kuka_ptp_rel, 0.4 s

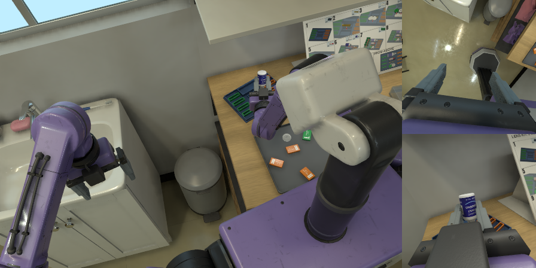R joints 108 -12 8 90 -111 -92 -167, 656 -223 928, 89 -45 -3, -45 -89 0, 31. L joints 159 80 60 120 9 -158 -67, 340 341 1205, 0 0 -100, 0 -100 0, 94. Torso joints 768. Base. Camera -71 197 1827, 56 -12 -82, -39 -91 -14

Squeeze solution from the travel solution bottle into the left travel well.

R: GRIP(1.0)
